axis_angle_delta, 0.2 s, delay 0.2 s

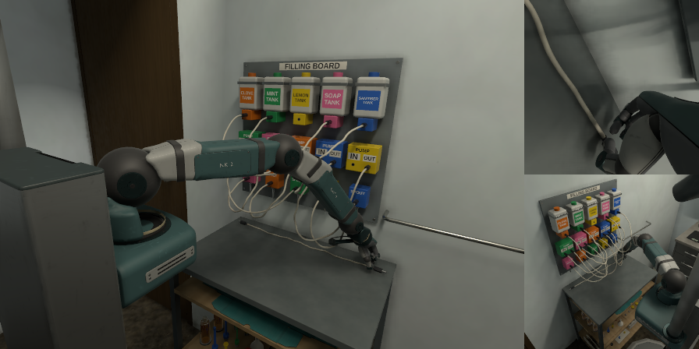R 702 -368 11, -1 -40 -92, 100 -2 0, 3, tips 18 34 105, 18 60 106, 7 43 73. Base. Camera -251 -489 591, 82 50 -28, 53 -85 3

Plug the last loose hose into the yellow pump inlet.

position: 0.0 0.4 -1.4; rotation: 0.36 0.06 0.93 0.1; gripper: 0.5; thumb: 0.0 -0.1 0.1; index: 0.0 0.2 0.2; middle: 0.0 0.0 0.0
base: 0.0 0.0 0.0
